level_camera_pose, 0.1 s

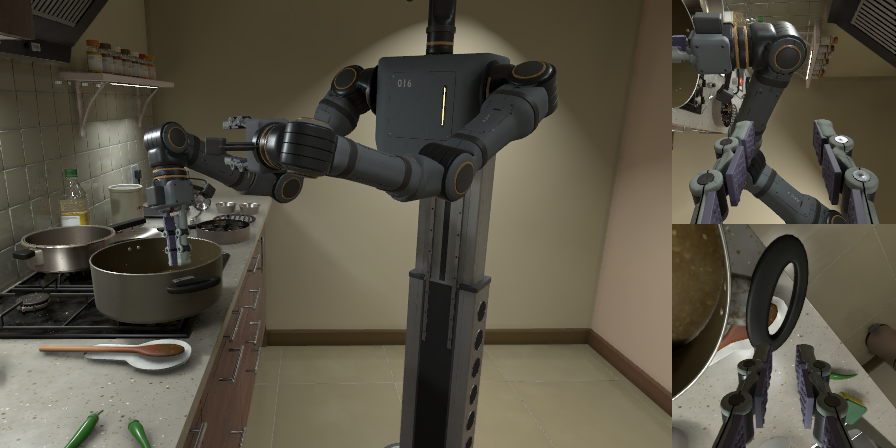R -302 301 919, 13 96 -25, 77 -26 -59, 18. L -169 71 827, -59 5 81, -3 -100 4, 46. Camera 501, 1 24 97, 100 -2 0
R424575480513596475577474441018 L458518457441505581497400504046

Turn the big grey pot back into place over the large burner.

R430576482517596476562471427018
